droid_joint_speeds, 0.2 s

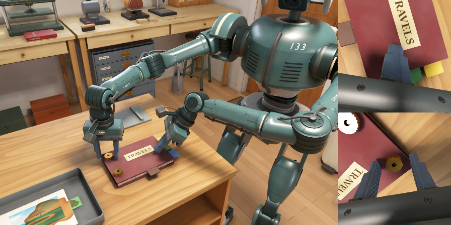R joints 73 29 -62 53 -114 96 157, 608 -284 47, 0 -1 -100, 67 -74 0, 45. L joints 76 -2 -90 82 -129 63 47, 482 -182 46, 41 -39 -82, -69 -72 0, 0. Torso joints 384. Base. Camera 956 269 617, -63 -54 -55, -66 75 1

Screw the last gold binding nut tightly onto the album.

[0.22, 0.09, -0.08, 0.14, 0.18, 0.20, -1.43, 0.25, 0.18, 0.10, 0.15, 0.21, 0.16, 0.19, -0.01, 0.64, 0.000, 0.000, 0.000, 0.00]
